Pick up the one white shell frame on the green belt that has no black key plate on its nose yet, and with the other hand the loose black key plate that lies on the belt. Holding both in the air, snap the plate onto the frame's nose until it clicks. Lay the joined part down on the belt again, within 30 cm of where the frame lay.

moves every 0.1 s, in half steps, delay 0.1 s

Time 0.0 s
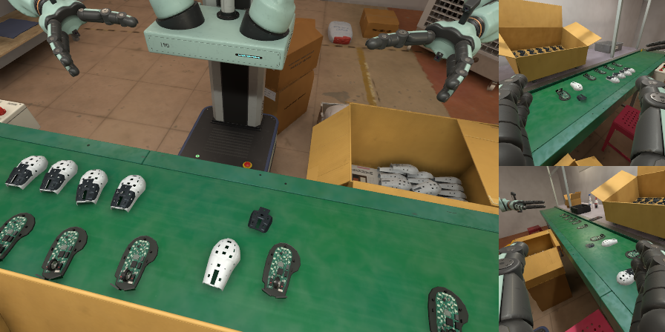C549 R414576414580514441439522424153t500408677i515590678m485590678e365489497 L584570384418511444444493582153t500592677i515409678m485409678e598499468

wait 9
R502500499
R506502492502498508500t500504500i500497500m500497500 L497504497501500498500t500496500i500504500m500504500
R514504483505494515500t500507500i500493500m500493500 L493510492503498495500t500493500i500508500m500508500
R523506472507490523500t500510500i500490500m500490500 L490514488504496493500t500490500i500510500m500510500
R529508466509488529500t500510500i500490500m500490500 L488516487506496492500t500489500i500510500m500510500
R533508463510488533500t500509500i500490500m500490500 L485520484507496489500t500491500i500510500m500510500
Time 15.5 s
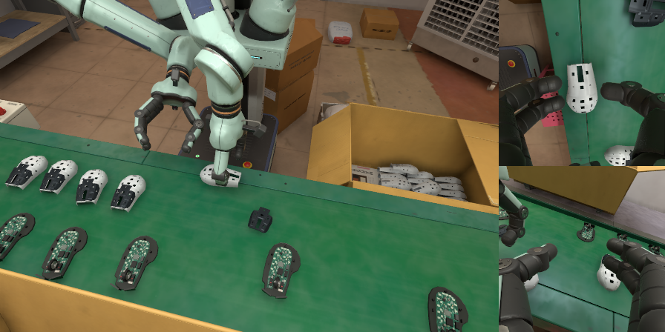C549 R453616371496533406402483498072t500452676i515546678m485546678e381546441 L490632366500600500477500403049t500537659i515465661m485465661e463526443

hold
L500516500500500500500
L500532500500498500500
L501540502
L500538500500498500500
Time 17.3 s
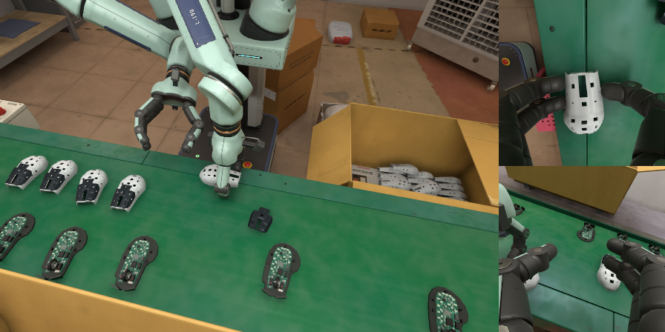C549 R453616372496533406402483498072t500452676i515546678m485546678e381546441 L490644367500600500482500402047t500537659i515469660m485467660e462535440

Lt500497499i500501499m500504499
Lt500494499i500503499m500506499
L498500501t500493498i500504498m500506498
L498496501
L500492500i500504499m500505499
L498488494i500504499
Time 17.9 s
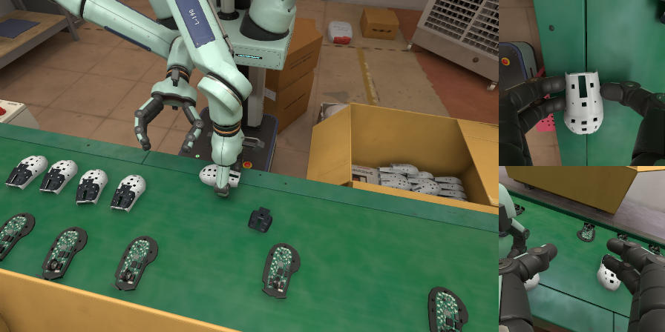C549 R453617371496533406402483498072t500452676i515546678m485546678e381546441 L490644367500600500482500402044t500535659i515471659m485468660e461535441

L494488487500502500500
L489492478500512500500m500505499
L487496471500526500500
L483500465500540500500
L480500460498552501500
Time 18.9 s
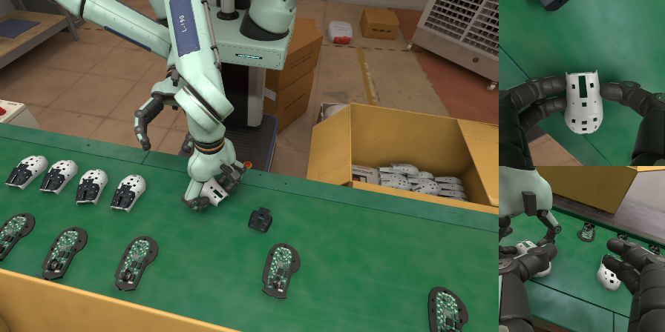C549 R453617371496533406402483498072t500452676i515546678m485546678e381546441 L482642352500600500432500427043t500535659i515471659m485469660e471537431

L476500470499560502500
L479500479499558502500
L484500488498556501500e508502493
L486502496498550501500
L489506499500542500500
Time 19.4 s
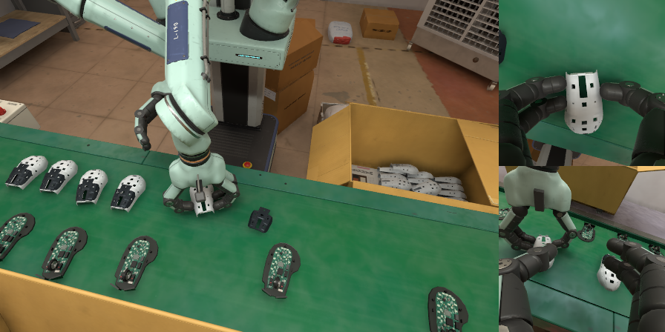C549 R453617371496533406402483498072t500452676i515546678m485546678e381546441 L476642344500600500402500480043t500535659i515471659m485469660e477539426

L494506500500532500500
L496504501500524500500
L496506501500514500500
L498508501
hold
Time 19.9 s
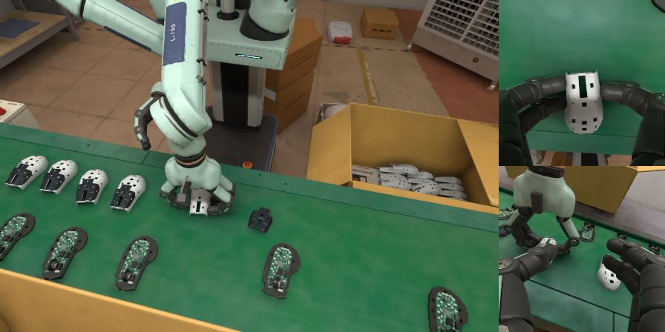C549 R453616371496533406402483498072t500452676i515546678m485546678e381546441 L473644344500600500400500508043t500535659i515471659m485469660e478539425

L502502499
Lt500494497
hold
Lt500496498i500503500m500504499
Lt500499500i500501500m500501500
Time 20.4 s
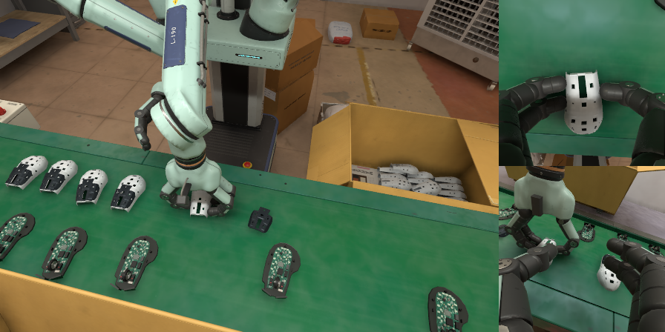C549 R453617371496533406402483498072t500452676i515546678m485546678e381546441 L474645344500600500400500508042t500535659i515471659m485468660e478539425

Lt500501501i500499500m500499500
hold
Lt500500501m500499500
Lt500500502i500499500
L500498500
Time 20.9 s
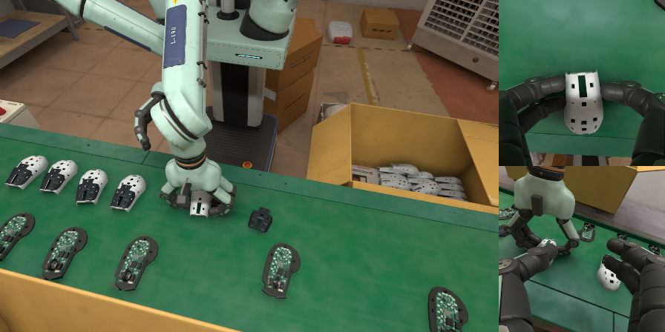C549 R453616371496533406402483498072t500452676i515546678m485546678e381546441 L474645344500600500400500508046t500536660i515470660m485467660e478539425

L501482502i500500499
L502464501
L511440503498504501500
L525426505494506502500t500499499m500500499
L552432512490510503500
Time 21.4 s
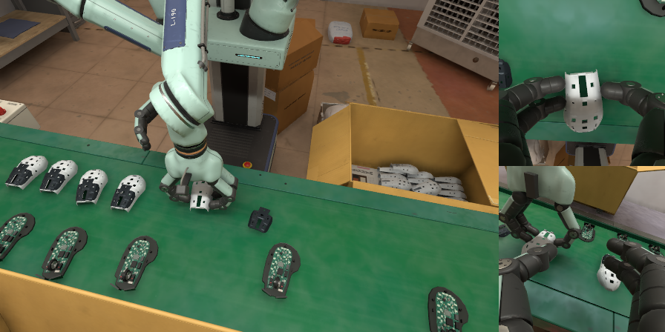C549 R453617371496533406402483498072t500452676i515546678m485546678e381546441 L475637344500600499400500509047t500537661i515469659m485466660e479534427

L575448519487516504500t500499498
R516508499502500501500 L589458523482518503500t500498497e537408533
R535518498506502500500 L592458522482520503500t500498497i500500501e549412531
R557530495510504499500 L592456522482520503500m500501500
R569538494513504500500 L594458522482520503500
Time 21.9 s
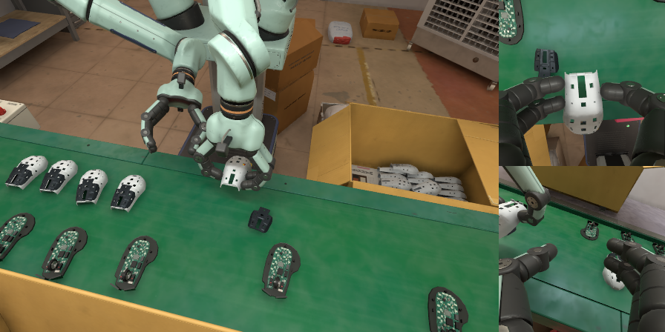C549 R458619371495535407402483499072t500452676i515546678m485546678e384548439 L496622349494599484403498525046t500536659i515469660m485466660e488510434

R569536494511502501500 L588464522479520506500t500500499i500501500e583428525
R560532497508502500500 L581468519475522508500m500502500e583438525
R547526496508502500500 L575476519475522508500i500501499e594446522
R535518498506500500500 L563482516478520509500t500500499e612456516
R525512499504500501500 L556486512480518510500
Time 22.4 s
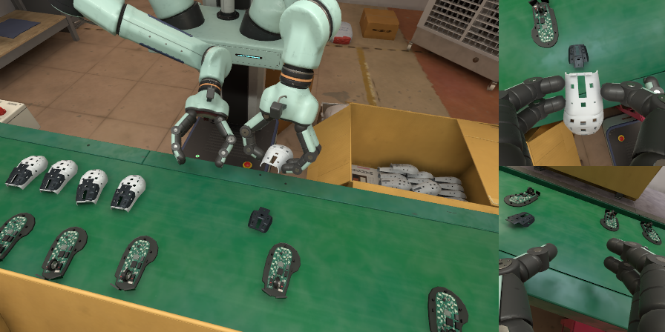C549 R473628369493543410402482500072t500452676i515546678m485546678e400554433 L518613353483593466410500544047t500536658i515469660m485466660e511491441

R518510499504500499500 L552484512480518508500
R515506500 L552484514480518508500m500502499e613482520
R508504500502500499500 L552486514480518510500e600492520
L550486512480518510500e596498519
L549486510480518508500e587502520
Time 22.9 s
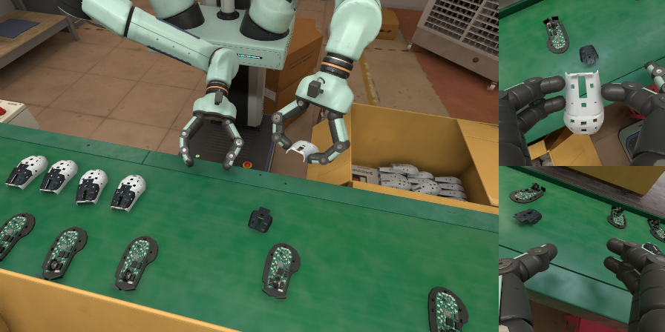C549 R477630369492545411402483499072t500452676i515546678m485546678e404556432 L531610356469583454418502558047t500537657i515469659m485467660e541485446

L547486511480518508500t500499500e577506519
L538490509483514507500e561508515
L520494504491508505500m500501500
hold
L498500501
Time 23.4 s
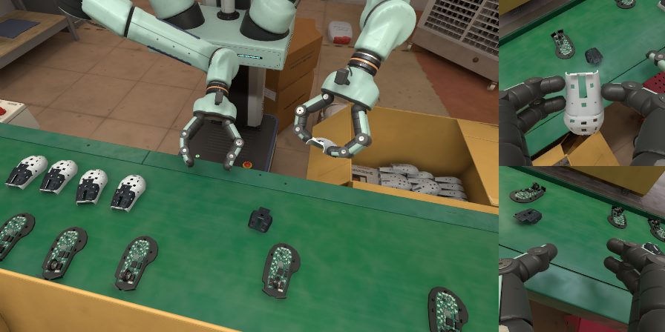C549 R477630369493546411402483499072t500452676i515546678m485546678e404556432 L540607358459574447425506566047t500537657i515469659m485467660e559486450

hold
hold
Lt500498500
Lt500499501i500501501
Li500504501m500500501
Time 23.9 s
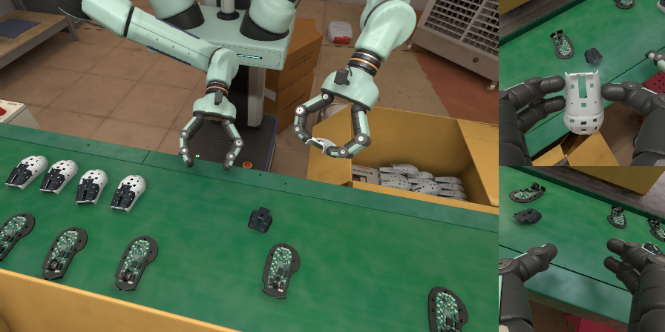C549 R477630369493546411402483499072t500452676i515546678m485546678e404556432 L540607358459574447425506566046t500537657i515469659m485466660e559486450

Lt500498501i500501500m500501500
Lt500495500i500502499m500503499
Lt500493499i500503498m500506498
hold
L498500499500498500500t500494497i500504498
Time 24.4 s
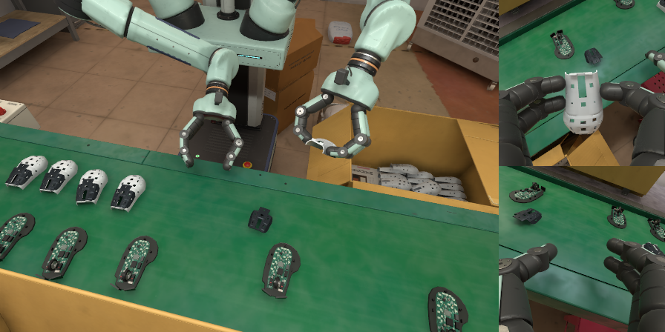C549 R477630369493546411402483499072t500452676i515546678m485546678e404556432 L540607358459574447425506566044t500535659i515470660m485467660e559486450

L487504491504494499500
L473508485510492497500i500504499
L457512475515486495500t500493498i500506499m500507498
L447516468519482492500
L440520466520480492500
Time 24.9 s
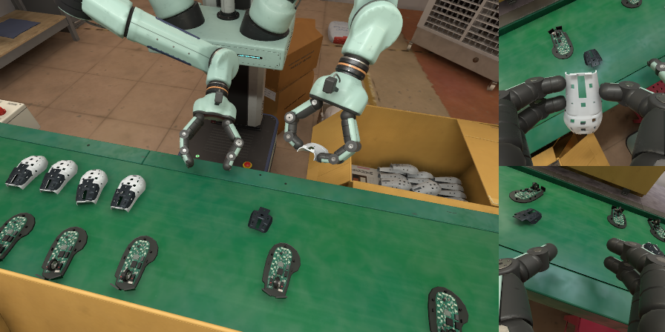C549 R477630369493546411402483499072t500452676i515546678m485546678e404556432 L535608355463578450421503562043t500534658i515471659m485468660e553486447

L440520466522480491500
L439518464522478491500
L437518463522476491500
L434520461522476491500
L432520460522478491500e386558470
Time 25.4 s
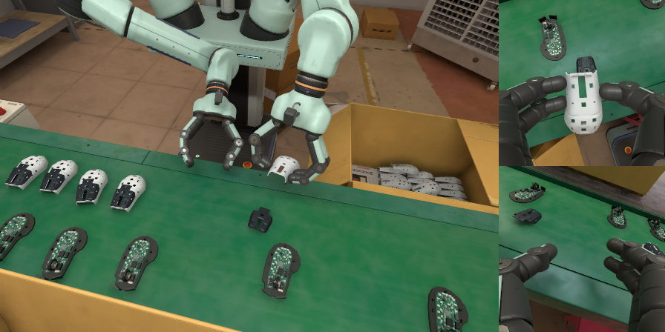C549 R477630369493545411402483499072t500452676i515546678m485546678e404556432 L519614346478590461411498546042t500534659i515472660m485468660e521492437

L430524461522478491500e414564470
L429530465522476491500e428572468
L422536469523476493500e428584468
L417540473521478494500e432592468
L416544479519480494500
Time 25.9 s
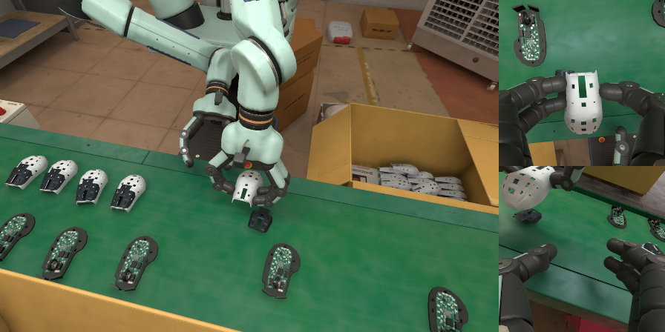C549 R477630369493546411402483499072t500452676i515546678m485546678e404556432 L498622336492598480403497523042t500534659i515472660m485468660e497511429

L420546483517484495500
L426544485518486497500
L435542486514486498500
L443540490512488498500
L454538493508492500500t500493497i500504499m500505499
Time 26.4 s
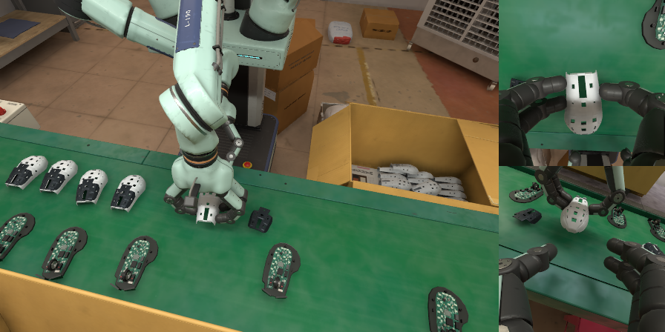C549 R477630369493546411402483499072t500452676i515546678m485546678e404556432 L478634332499600496400499508042t500534659i515472660m485468660e486537421

L467538493506494498500
L478534496
L487532500
L494524500501500502500
L498516501
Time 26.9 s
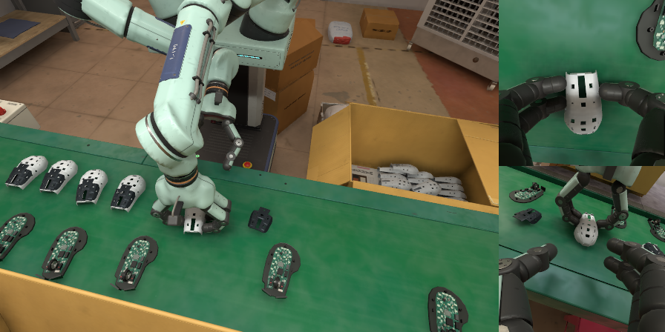C549 R477630369493546411402483499072t500452676i515546678m485546678e404556432 L472643332501600500400501505042t500534658i515471660m485468660e487552417

L498508501
hold
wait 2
L500500500t500495498i500503499m500504500
Lt500498499i500501500m500501500
L500496500t500501500i500499500m500499500
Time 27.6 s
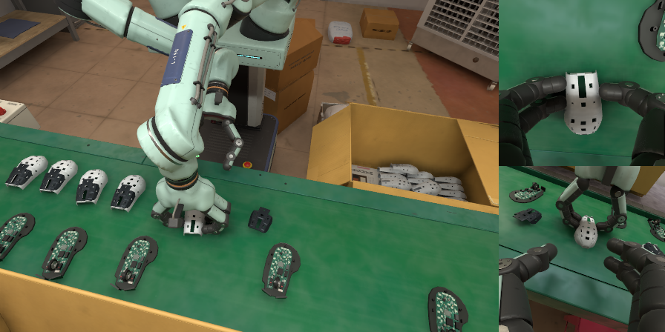C549 R477630369493546411402483499072t500452676i515546678m485546678e404556432 L471645332500600500400500505042t500534658i515471660m485468660e487554417

L500490500
L500476500t500501500i500499500m500499500
L502462499t500501500i500499500m500499500
L514442504496504501500t500503501i500497499m500497502
L530434508492508500500t500507507i500491506m500496507
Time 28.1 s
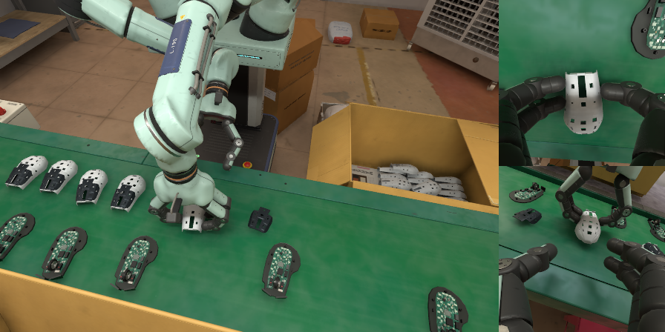C549 R477630369493546411402483499072t500452676i515546678m485546678e404556432 L471640332500600500400500505046t500536659i515469660m485466660e487551417

L540448515490512501500t500507508i500491508m500494509
L547472517488514502500t500502505m500496506e491420532
R500500500 L551486518488516502500t500498501i500498503m500499501
L558484520485518500500t500498500
L568484523482520501500t500498499
